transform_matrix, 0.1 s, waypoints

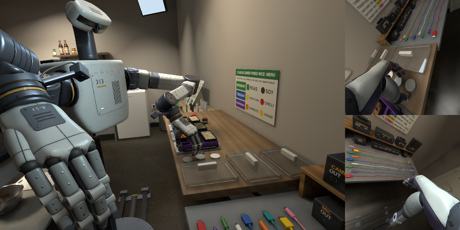R 440 -420 231, 0 0 -100, 98 -18 0, 96, tips 15 -12 123, 21 106 124, 4 106 125, -13 107 122, -28 104 102. L 417 84 51, 0 0 -100, -98 21 0, 52, tips 15 -13 124, 24 -81 125, 6 -80 125, -10 -40 66, -22 -39 60. Base. Camera 655 -561 400, -40 88 -27, 92 40 -7
right matrix: 0.176 0.984 0.004 0.440 0.984 -0.176 0.002 -0.420 0.003 0.004 -1.000 0.231; gripper: 0.096; thumb: 0.015 -0.012 0.123; index: 0.021 0.106 0.124; middle: 0.004 0.106 0.125; ring: -0.013 0.107 0.122; little: -0.028 0.104 0.102
left matrix: -0.214 -0.977 0.004 0.417 -0.977 0.214 -0.003 0.084 0.003 -0.004 -1.000 0.051; gripper: 0.052; thumb: 0.015 -0.013 0.124; index: 0.024 -0.081 0.125; middle: 0.006 -0.080 0.125; ring: -0.010 -0.040 0.066; little: -0.022 -0.039 0.060
base: 0.000 0.000 0.000

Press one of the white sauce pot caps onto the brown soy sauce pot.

right matrix: 0.172 0.985 0.004 0.440 0.985 -0.172 0.001 -0.420 0.002 0.004 -1.000 0.231
left matrix: -0.220 -0.975 0.003 0.417 -0.975 0.220 -0.006 0.084 0.005 -0.004 -1.000 0.052; gripper: 0.053; index: 0.024 -0.081 0.126; little: -0.021 -0.039 0.060
base: 0.000 -0.001 0.000
